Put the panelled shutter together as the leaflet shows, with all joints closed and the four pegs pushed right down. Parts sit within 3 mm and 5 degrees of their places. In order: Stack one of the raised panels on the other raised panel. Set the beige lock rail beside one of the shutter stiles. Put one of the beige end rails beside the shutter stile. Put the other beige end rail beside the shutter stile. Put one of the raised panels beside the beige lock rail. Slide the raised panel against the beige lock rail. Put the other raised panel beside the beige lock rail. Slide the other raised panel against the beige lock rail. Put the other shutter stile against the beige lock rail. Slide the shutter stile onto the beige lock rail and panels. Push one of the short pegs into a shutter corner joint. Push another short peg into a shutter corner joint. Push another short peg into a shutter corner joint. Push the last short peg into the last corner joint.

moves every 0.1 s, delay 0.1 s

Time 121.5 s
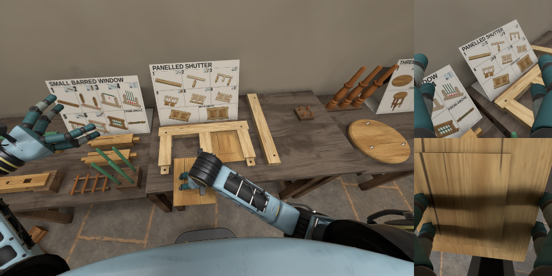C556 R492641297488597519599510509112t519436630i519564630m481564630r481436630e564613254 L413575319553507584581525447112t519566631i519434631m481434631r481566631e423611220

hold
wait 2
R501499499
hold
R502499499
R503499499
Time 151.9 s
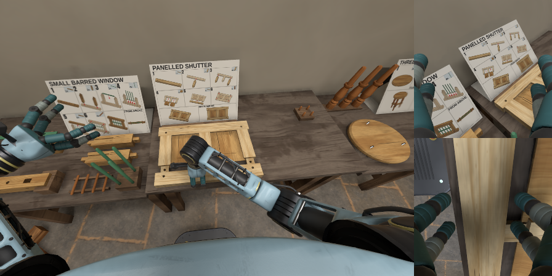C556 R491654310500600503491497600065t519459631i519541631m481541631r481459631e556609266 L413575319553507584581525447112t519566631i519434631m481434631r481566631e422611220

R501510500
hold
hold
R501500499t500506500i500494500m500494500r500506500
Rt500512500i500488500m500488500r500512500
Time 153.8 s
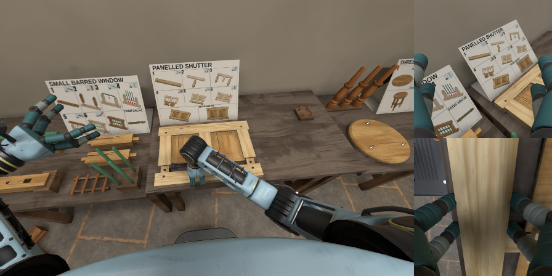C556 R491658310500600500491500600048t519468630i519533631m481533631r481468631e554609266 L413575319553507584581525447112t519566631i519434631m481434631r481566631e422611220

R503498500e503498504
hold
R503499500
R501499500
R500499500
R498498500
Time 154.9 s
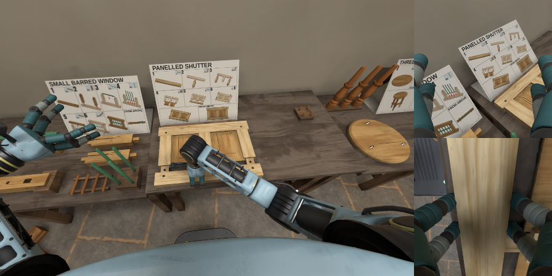C556 R491658310500600500491500600048t519468630i519533631m481533631r481468631e554608267 L413575319553507584581525447112t519566631i519434631m481434631r481566631e422611220

R502498501
R503499502
hold
R502499502
R500498503
hold
R500498503
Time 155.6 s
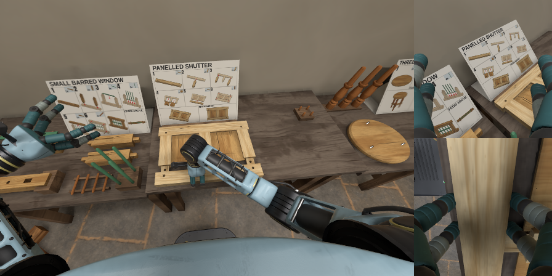C556 R491658311500600500491500600048t519468630i519532631m481532631r481467631e554608268 L413575319553507584581526447112t519566631i519434631m481434631r481566631e422611220

R500498504
hold
R501498504t500525493i500463485m500463485r500539485
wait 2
R501498502
R501498500
R501498498
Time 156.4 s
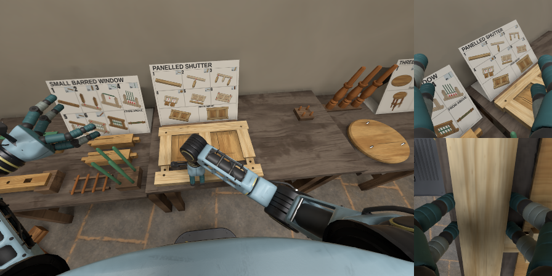C556 R491658311500600499492501600048t519467630i519532631m481531631r481467631e554608268 L413575319553507584581526447112t519566631i519434631m481434631r481566631e422611221

R501498496
R500498496
hold
R500498497
R500499498
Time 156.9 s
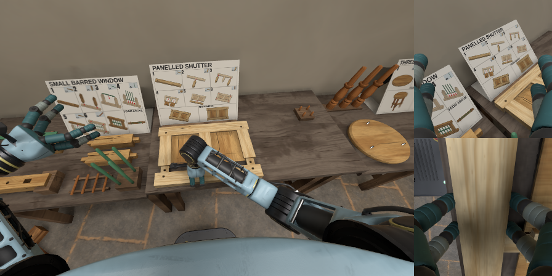C556 R491658310500600500491500600048t519467630i519532631m481532631r481467631e554608267 L413575319553507584581525447112t519566631i519434631m481434631r481566631e423611220

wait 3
R501498499
hold
hold
R501498499
hold
hold
R501498500
R501498501
R501498503
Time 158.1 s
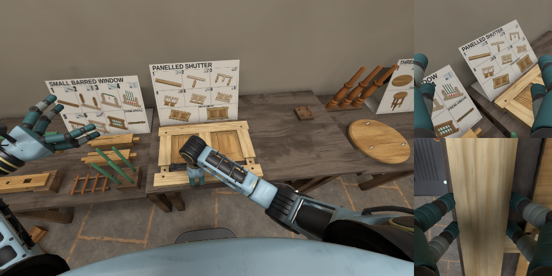C556 R491658310500600500491500600048t519467630i519532631m481532631r481467631e554608267 L413575319553507584581525447112t519566631i519434631m481434631r481566631e423611220

R501498504
R501498505
R500498505
R500498504
hold
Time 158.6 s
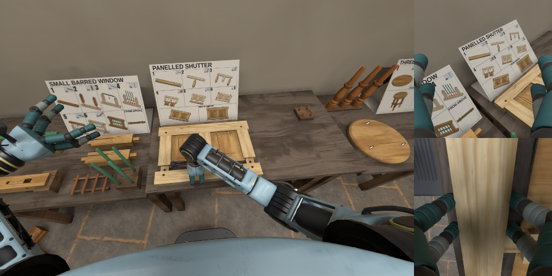C556 R491658312500600500491500600048t519467630i519532631m481532631r481467631e554608268 L413575319553507584581525447112t519566631i519434631m481434631r481566631e422611220

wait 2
R501497499t500519496i500471491m500471491r500530491
R501496499t500507499i500490498m500490498r500511498
R501493499t500499500i500501500m500501500r500499500
R501489498501500500500t500497500i500503500m500503500r500497500
R504485497504500500500t500495500i500504500m500504500r500495500
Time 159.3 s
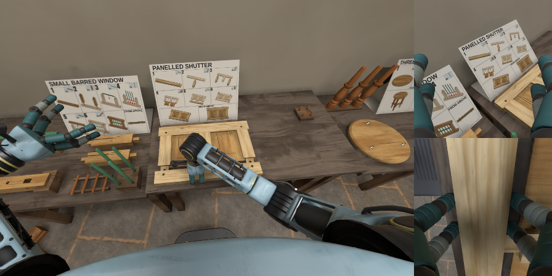C556 R491657312500600500491500600051t519466630i519533631m481533631r481466631e554608268 L413575319553507584581525447112t519566631i519434631m481434631r481566631e423611220

R508484496509500501500t500494500i500506500m500507500r500494500
R513488496514500501500m500505500r500495500
R516493496518500502500r500498500
R518498496521500502500t500500501
R518499496522500502500
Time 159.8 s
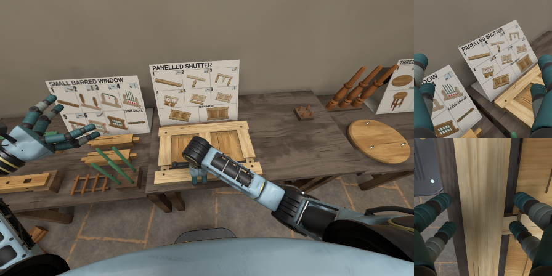C556 R494652311499599514491486599063t519460630i519540631m481539631r481460631e560609265 L413575319553507584581525447112t519566631i519434631m481434631r481566631e423611220

R518499496522500502500
R517500495521500502500
R517502496520500502500
R516505498519500502500
R512507502513499502500
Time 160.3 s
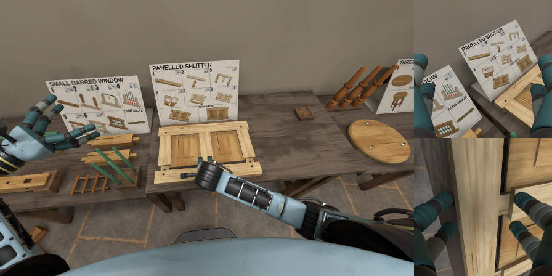C556 R501652311496590544492456589064t519460631i519540631m481540631r481460631e573610258 L413575319553507584581525447112t519566631i519434631m481434631r481566631e422611220

R507507505507499501500
R502505509
R500503510
R500500508
hold
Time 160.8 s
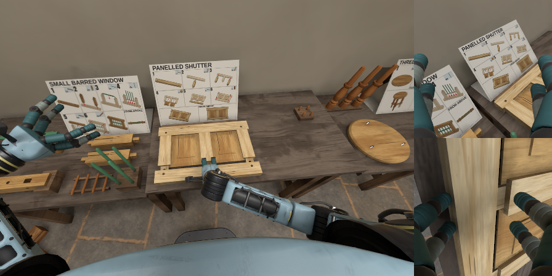C556 R503654314495584554492446584064t519460631i519540631m481540631r481459631e577610256 L413575319553507584581526447112t519566631i519434631m481434631r481566631e422611220

hold
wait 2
R501500500
R500500502t500501499
R500500505r500501501
R500500506r500502501
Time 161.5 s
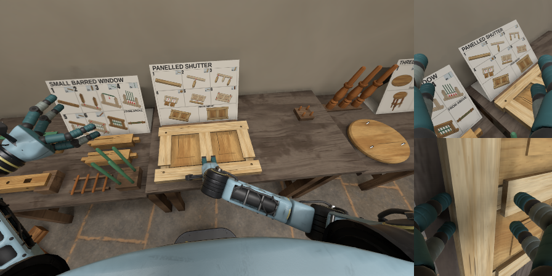C556 R503654315495584554492446584064t519460631i519540631m481540631r481459631e577610257 L413575319553507584581525447112t519566631i519434631m481434631r481566631e422611220

R500500507
R500500507
R500500507
R500500507t500501501
R500499507r500503500e499499507
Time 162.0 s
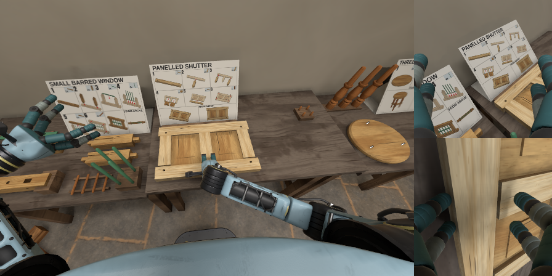C556 R503654318495584554492446584064t519460630i519540631m481540631r481459632e576610258 L413575319553507584581525447112t519566631i519434631m481434631r481566631e422611220

R500499507e499498507
R500500507t500502500
R500500508
R500500510i500495500m500495500
R500501511t500508500i500490500m500490500r500511500
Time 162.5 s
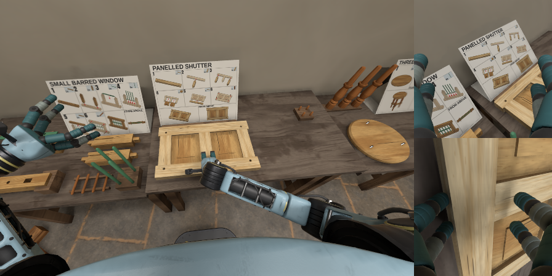C556 R503654320495584554492446584067t519457631i519540631m481540631r481457631e576609261 L413575319553507584581526447112t519566631i519434631m481434631r481566631e422611221

R500501512t500508500
hold
R500501502500500500500
R501501501501500500500r500513500
hold
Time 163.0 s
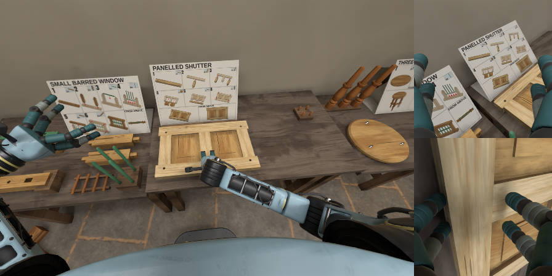C556 R503654322495585552491447585059t519455631i519531631m481530631r481454631e575609262 L413574319553507584581526447112t519566631i519434631m481434631r481566631e422611222

hold
hold
hold
R501500503502501501500r500510500
R501499500t500503500r500505500
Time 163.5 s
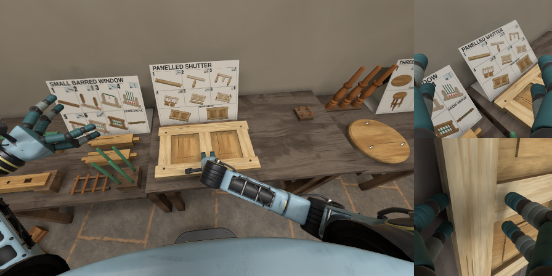C556 R503654321495585552491447585057t519457631i519531631m481530631r481457631e575609261 L413575319553507584581526447112t519566631i519434631m481434631r481566631e422611221

R501495497t500499500r500499500
R501479495t500497500i500503500m500503500r500497500
R503462495501501501500t500501500i500494500m500495500r500501500
R510452503499503503500t500501500i500490500m500495500r500501500
R518451514496507506500t500506500i500493499m500493499r500508500
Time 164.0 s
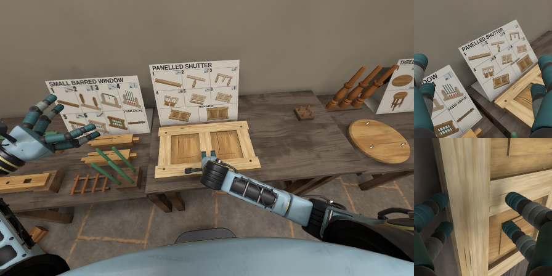C556 R503648319494584553493446584058t519456631i519531631m481530631r481456631e576609259 L413575319553507584581525447112t519566631i519434631m481434631r481566631e422611220

R527464526493510510500t500518499i500480494m500478494r500526497
R533479534491513513500t500511500i500497500m500495500r500510500e515492508
R537490538489514515500t500512500m500499501r500512500
R538494539489515515500t500504500i500501501m500501501r500504500
R538496539489515515500t500512497i500483494m500483494r500520495
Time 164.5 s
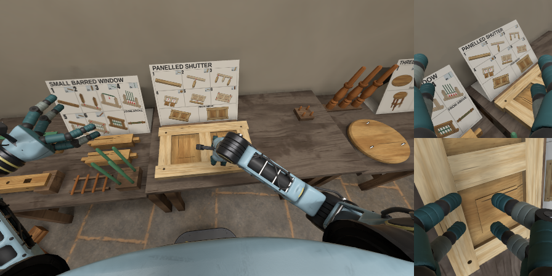C556 R514635329489588546512455589031t519471631i519518630m481518630r481472631e581606263 L413575319553507584581525447112t519566631i519434631m481434631r481566631e422611220

R538496539490515516500t500503500i500502501m500502501r500503500
R537496538490514515500t500503501r500502501
R535496536491514514500t500499501i500506502m500506502r500500501
R528497529492511511500t500509497i500487495m500487495r500515495
R520498520495508508500t500502501i500503501m500503501r500499501
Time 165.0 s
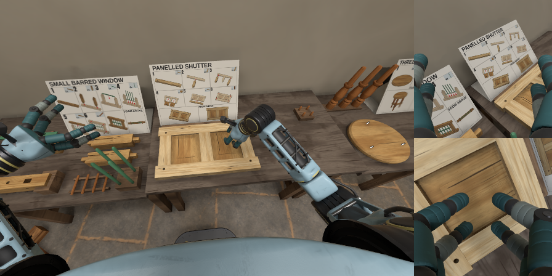C556 R529634345477591535539475589024t519478631i519518630m481518630r481480630e584604266 L413575319553507584581526447112t519566631i519434631m481434631r481566631e422611220

R512498511497505505500
Rt500497502
Rm500505501
hold
hold
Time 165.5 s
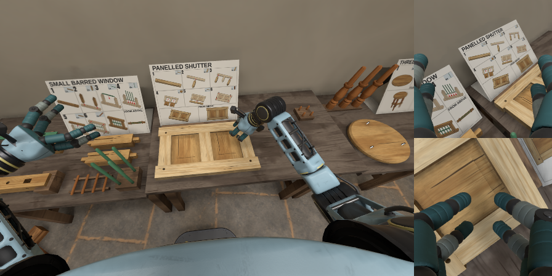C556 R534633351472591532547484587024t519480631i519520631m481520631r481480631e584603268 L413575319553507584581526447112t519566631i519434631m481434631r481566631e422611220

hold
hold
R500501499
R500502499
hold
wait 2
